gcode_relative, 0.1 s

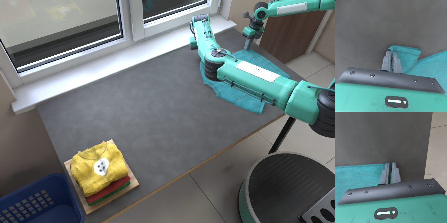R 703 -138 14, 0 13 -99, 1 -99 -13, 5. L 770 130 14, -6 -11 -99, -52 -85 13, 5. Base. Camera -70 910 921, 53 -36 -77, -55 -84 2

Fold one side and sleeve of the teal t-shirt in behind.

T1 G91 G1 X-0.8 Y0.4 Z0.0 A0.8 B0.0 C-0.1 S6.1
T2 G91 G1 X-0.5 Y-0.7 Z0.0 A-0.5 B0.1 C0.0 S0.0
